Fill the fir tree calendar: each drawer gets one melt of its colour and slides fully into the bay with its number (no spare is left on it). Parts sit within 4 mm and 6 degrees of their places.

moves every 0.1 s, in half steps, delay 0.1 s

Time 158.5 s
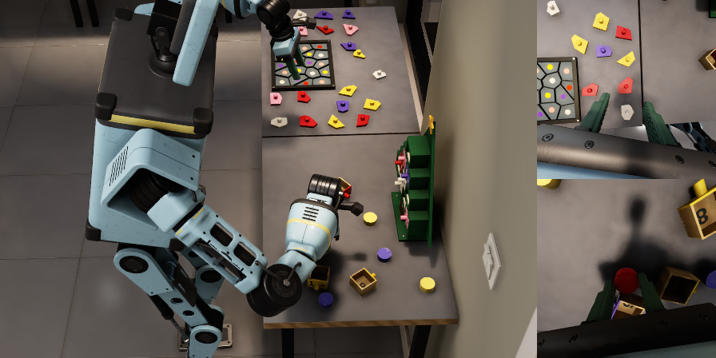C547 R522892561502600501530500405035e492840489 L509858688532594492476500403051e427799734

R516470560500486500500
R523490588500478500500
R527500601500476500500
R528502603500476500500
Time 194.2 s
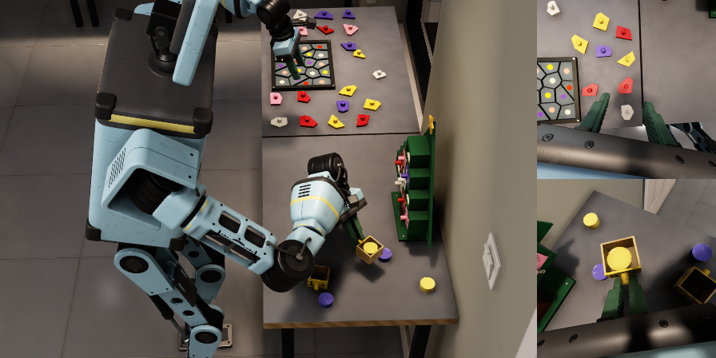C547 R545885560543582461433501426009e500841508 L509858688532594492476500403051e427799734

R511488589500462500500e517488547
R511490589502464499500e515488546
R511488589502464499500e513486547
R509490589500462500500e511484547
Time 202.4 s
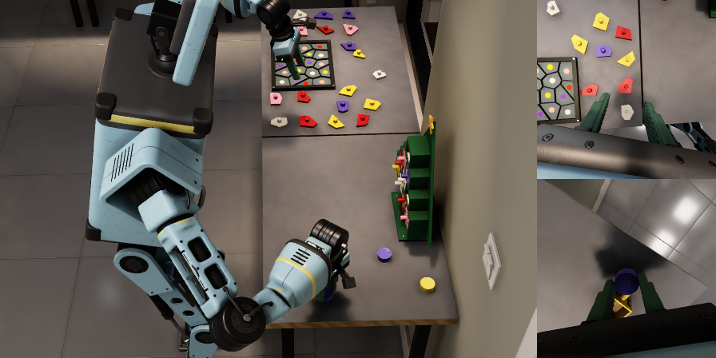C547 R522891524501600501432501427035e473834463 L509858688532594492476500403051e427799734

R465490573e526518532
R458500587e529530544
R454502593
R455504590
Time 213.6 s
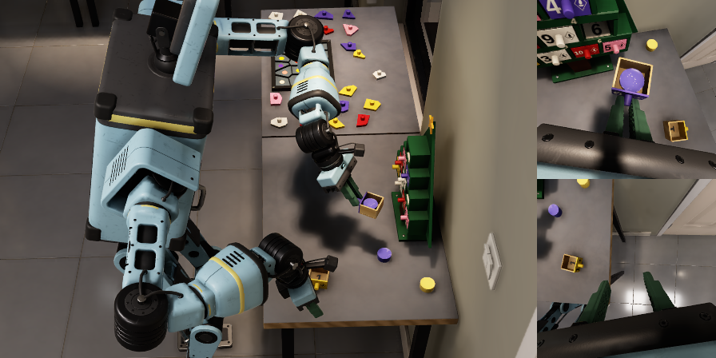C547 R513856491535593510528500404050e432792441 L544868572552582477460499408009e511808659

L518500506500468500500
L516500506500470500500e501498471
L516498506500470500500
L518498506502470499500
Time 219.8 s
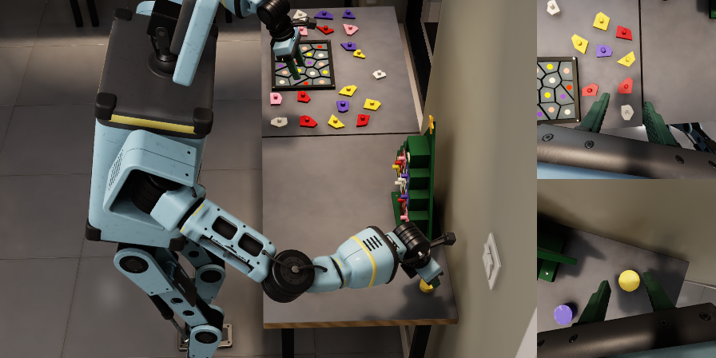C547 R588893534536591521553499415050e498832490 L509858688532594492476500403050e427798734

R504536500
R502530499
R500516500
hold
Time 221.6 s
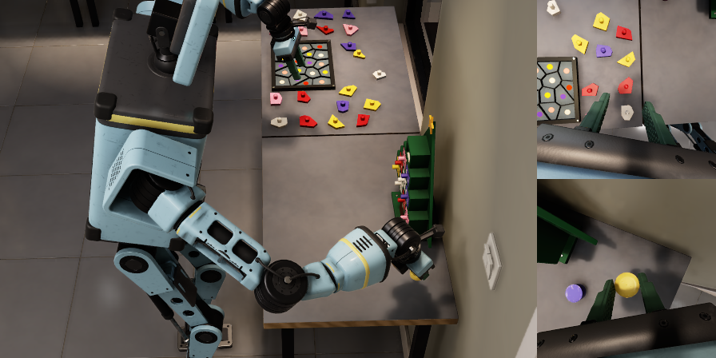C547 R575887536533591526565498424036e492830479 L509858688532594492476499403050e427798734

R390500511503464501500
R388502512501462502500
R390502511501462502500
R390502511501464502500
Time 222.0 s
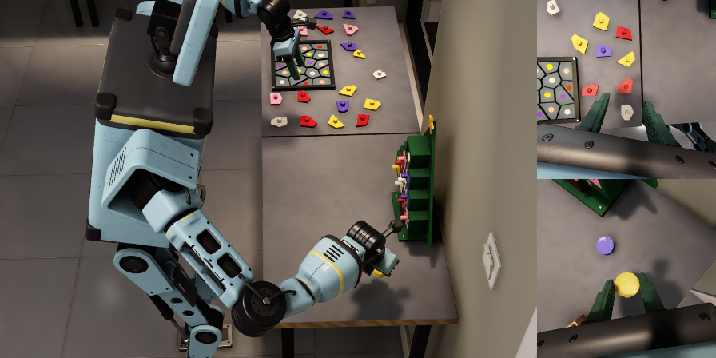C547 R551887538524591534583499445036e481830466 L509858688532594492476499403050e427798734

R390502511500464500500
R390500511500464500500e458482461
R394500510501464502500
R417502509501472502500
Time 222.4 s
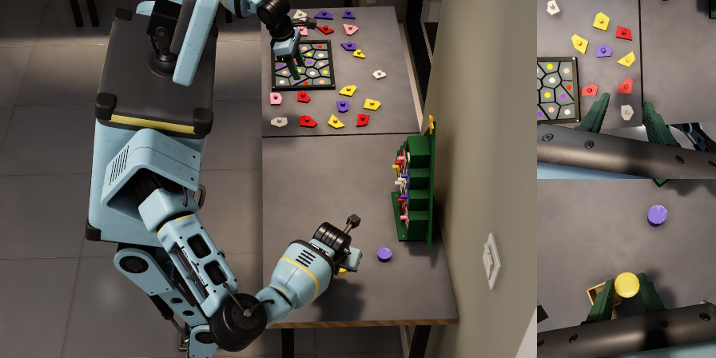C547 R527887540515591539595498469036e471827458 L509858688532594492476499403050e427798734

R444504506501480502500
R473500503
R491500499
hold
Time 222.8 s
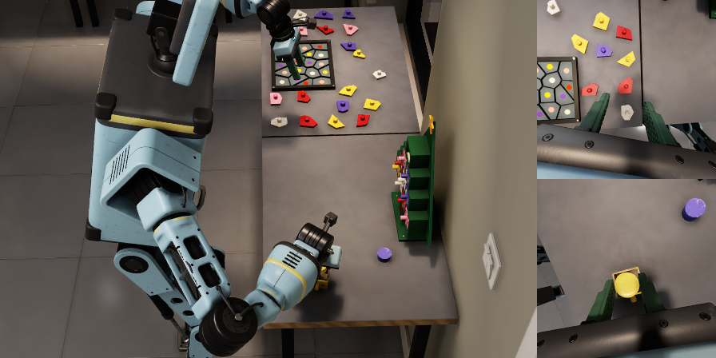C547 R519888541511591540597499477036e468826456 L509858688532594492476499403050e427798734

hold
R503514501
R504528500
R504532498
R502526499
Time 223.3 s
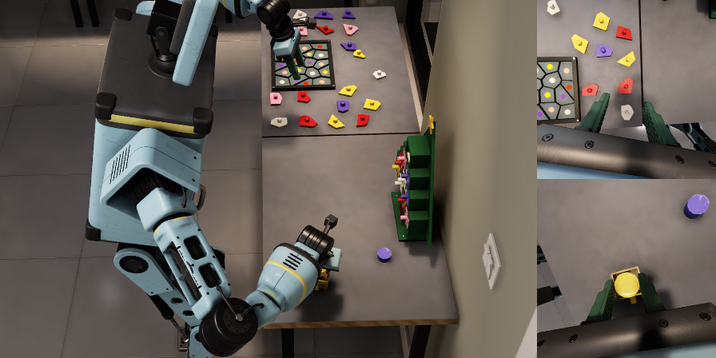C547 R519891541510591540597499477036e468828457 L509858688532594492476499403050e427798734

R498516501
hold
R500500500
R500500500500500500510
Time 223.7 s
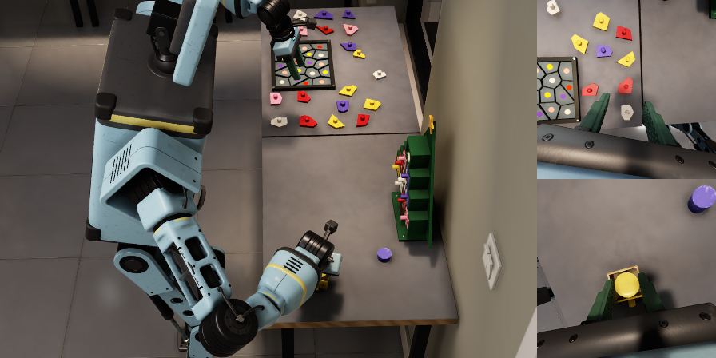C547 R519894541510591540597499477036e468829457 L509858688532594492476500403050e427798734

hold
hold
hold
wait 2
R499488492502498499500
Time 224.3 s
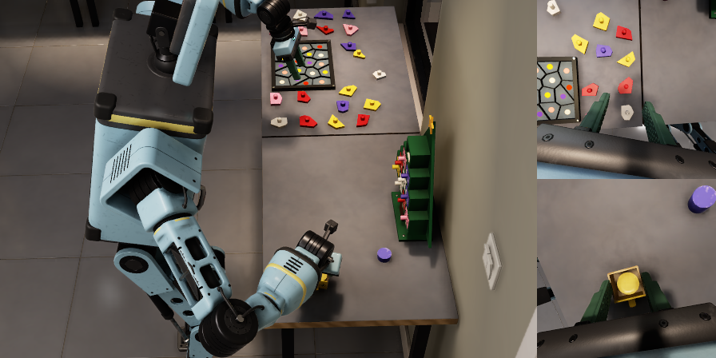C547 R519894541510591540597499477046e468829457 L509858688532594492476499403050e427798734

R497478482506498498484
R492488460516496496500
R485506439524494494500
R485512439522496495500
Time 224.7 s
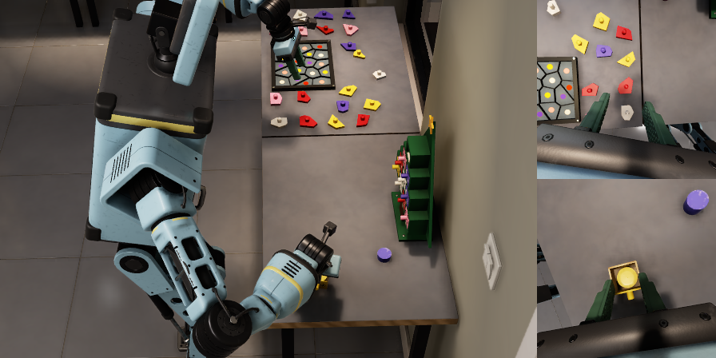C547 R518892534511587548598499480030e460823451 L509858688532594492476499403050e427798734

R490510454518496497500
R494506476
R499502492
hold
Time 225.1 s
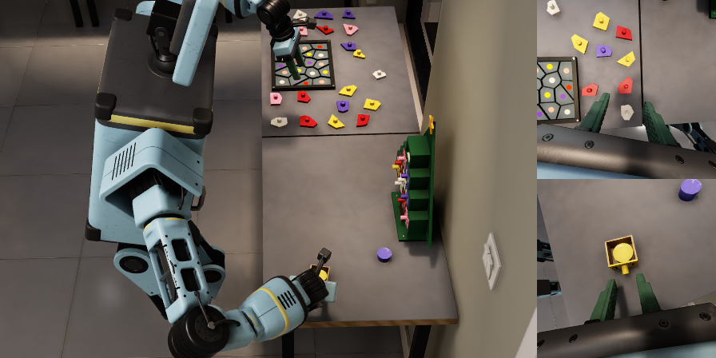C547 R516894526512581557598499482030e455821448 L509858688532594492476499403050e427798734

hold
R500516511
R502532521
R504536524
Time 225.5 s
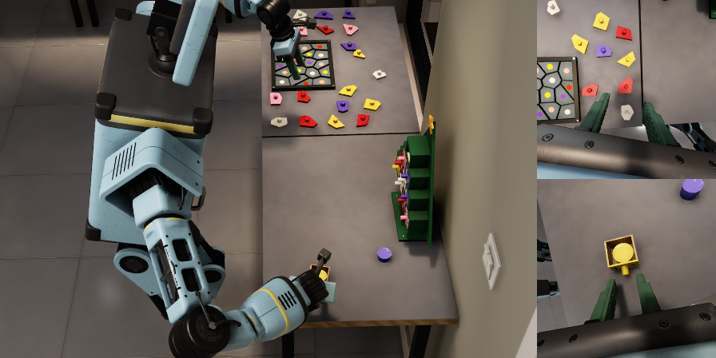C547 R516897528512581557598499482030e456823450 L509858688532594492476500403050e427798734

R504530520
R501516513
R499506503
hold
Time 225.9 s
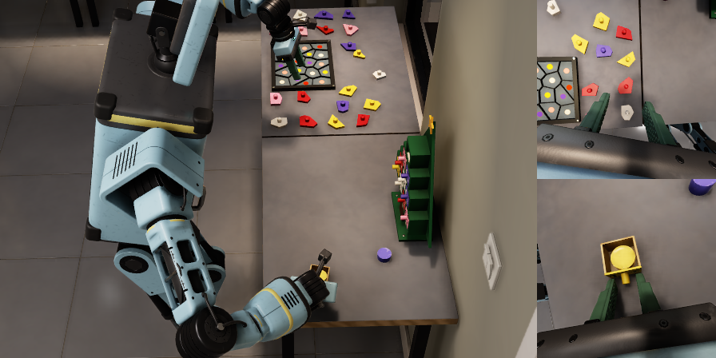C547 R517901531512581557598499482030e458826451 L509858688532594492476500403050e427798734

hold
R500500500500500500478
hold
hold
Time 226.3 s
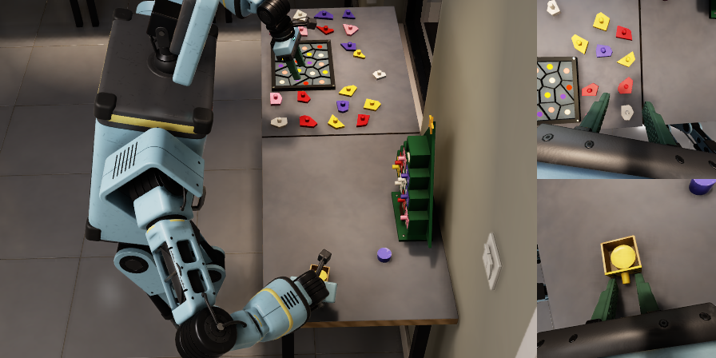C547 R517901531512581557598499482012e458826451 L509858688532594492476499403050e427798734

hold
hold
hold
R500478500500500500497
R503452501
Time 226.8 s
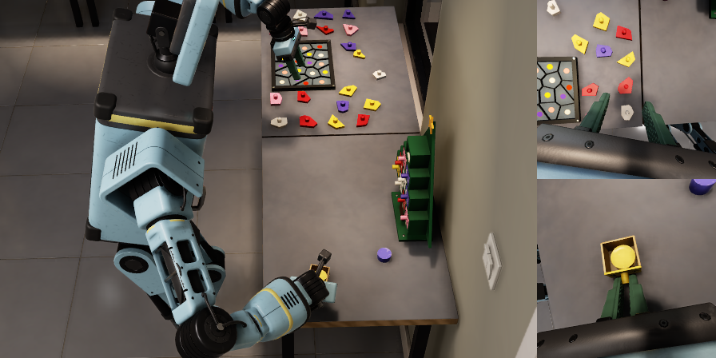C547 R517900531512581557598499482010e458826451 L509858688532594492476499403050e427798734

R505430507500502500500
R508420514500506500500e504466490
R515420526500510500500
R522426538500516500500
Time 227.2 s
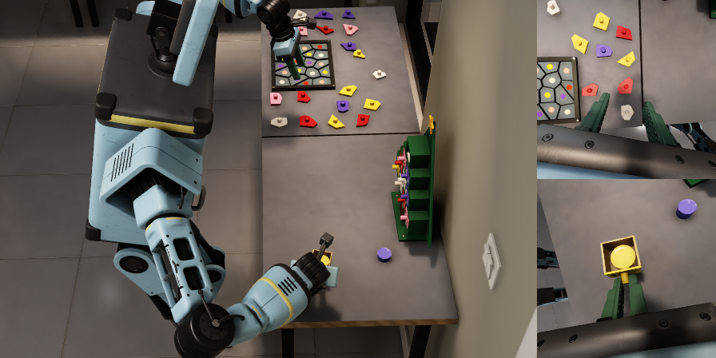C547 R519883534514582556597499477010e458819449 L509858688532594492476500403050e427798734

R525434546500518500500
R525438544500518500500
R522440543500516500500
R521444541500516500500
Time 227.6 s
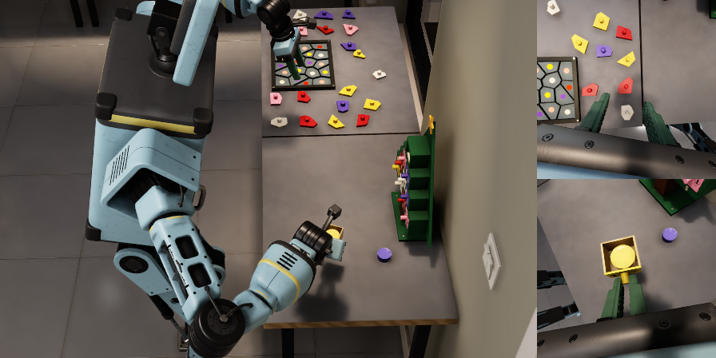C547 R524869544521582554594499465010e465820452 L509858688532594492476500403050e427798734

R521446539502516499500
R520450537502516499500
R521452535500514500500
R518456534500514500500
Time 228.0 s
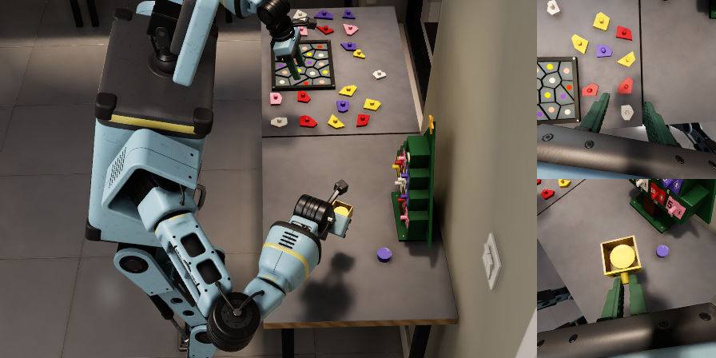C547 R528858552528582551589499454010e474821457 L509858688532594492476500403050e427798734

R518460532500514500500
R518462532500516500500
R517466530500516500500
R516470528502514499500
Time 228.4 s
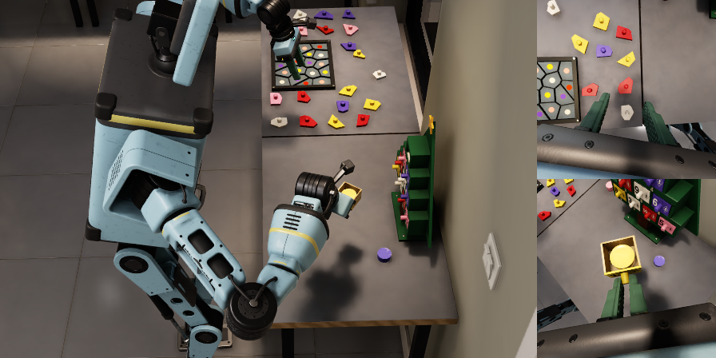C547 R532850559533582547583499444010e482821463 L509858688532594492476500403050e427798734

R515476526502514499500
R514482524500516500500e530494526
R514484524500516500500
R514484522500516500500
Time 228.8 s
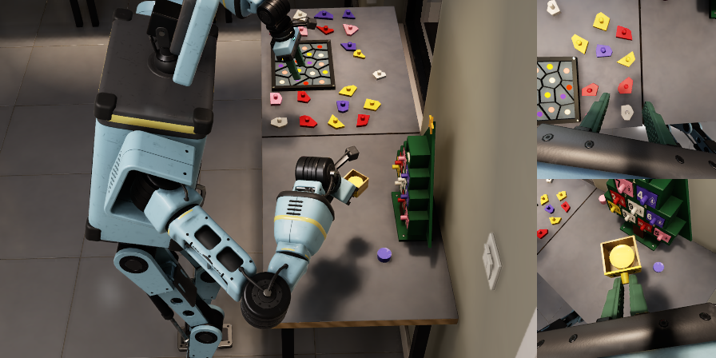C547 R535845564539581544576499435010e489820469 L509858688532594492476500403050e427798734

R513490521500516500500
R512496519500516500500
R510498520500516500500
R510496518500514500500
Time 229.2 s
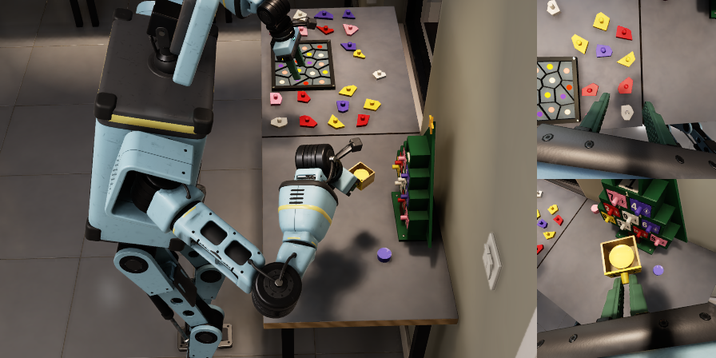C547 R537844568543581539567499426010e494820475 L509858688532594492476500403050e427798734

R511498517500514500500
R511500517500516500500
R510500518500516500500
R510498518499516498500
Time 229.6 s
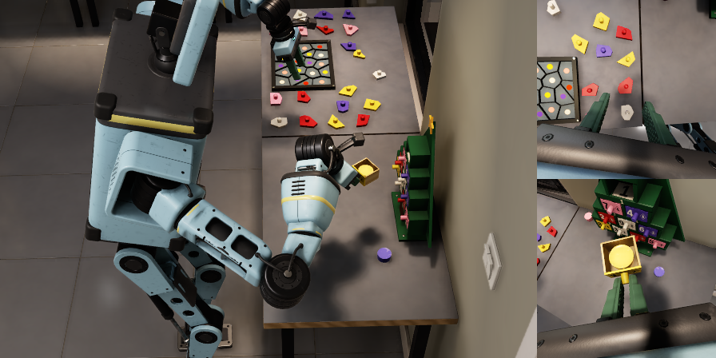C547 R540843572547581533558500419010e498821481 L509858688532594492476500403050e427798734

R512500519499518498500
R512500519500518500500
R512500519500518500500
R512500519500518500500
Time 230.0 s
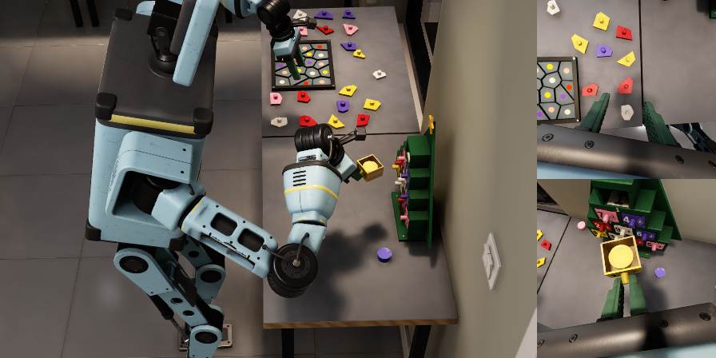C547 R542843576552581527547499412010e502822489 L509858688532594492476500403050e427798734

R513500521500518500500
R511500521500518500500
R511500521500520500500
R512500523500520500500
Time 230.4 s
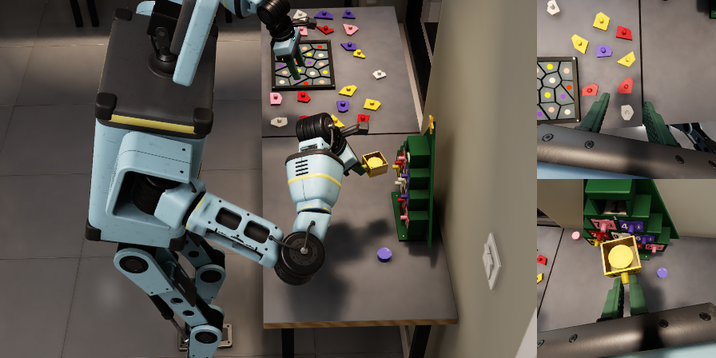C547 R545843581555581519533499406010e505822497 L509858688532594492476500403050e427798734

R514500524500522500500
R514500524500522500500
R514500524499524498500
R517500525499524498500
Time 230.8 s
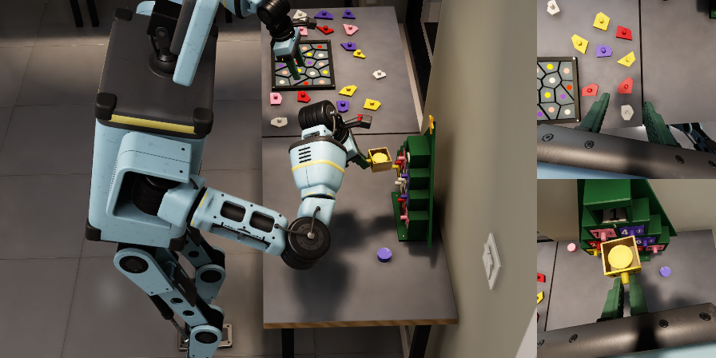C547 R548843586558581509517499401010e508822508 L509858688532594492476500403050e427798734

R523500523500520500500e511488543
R527500519500516500500
R532500510500510500500
R534500503
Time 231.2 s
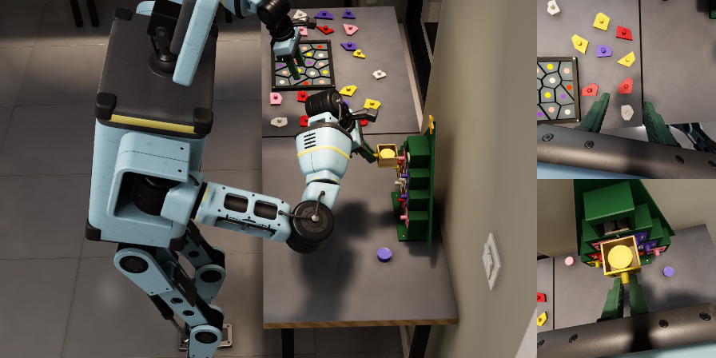C547 R554843590558581502504499400010e510820516 L509858688532594492476500403050e427798734

R522498502
hold
hold
hold
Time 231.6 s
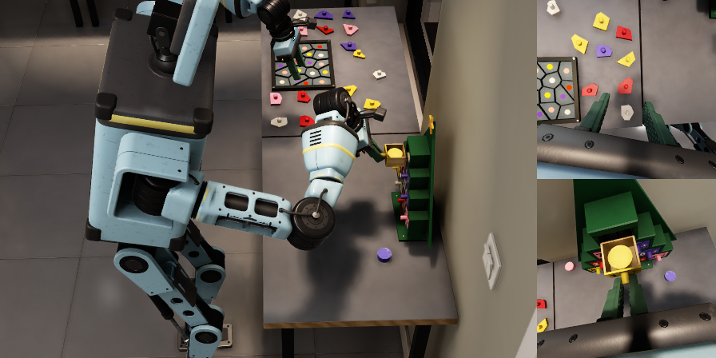C547 R557843590558581502504499400010e510820516 L509858688532594492476500403050e427798734

R507498501
R514496503502502499500
R517496504
R520500500500500500500
